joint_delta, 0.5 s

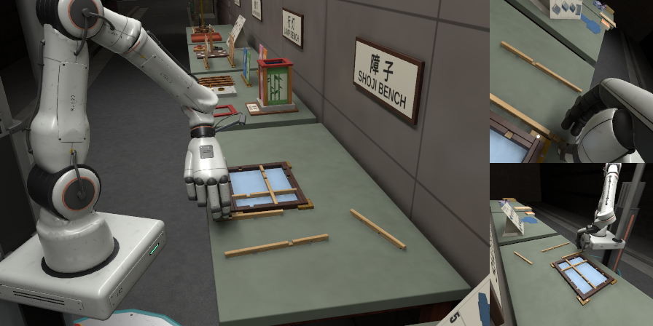R joints -66 9 127 -53 85 123, 304 265 40, 1 2 -100, 41 -91 -1, 22, tips 22 45 176, 34 88 178, 9 88 178, -14 57 94, -30 56 85. Torso joints 322. Camera 680 -669 634, -28 87 -42, 96 29 -4

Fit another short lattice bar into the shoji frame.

R499528506509461532501t500500500i500500500m500501500r500500500l501500500
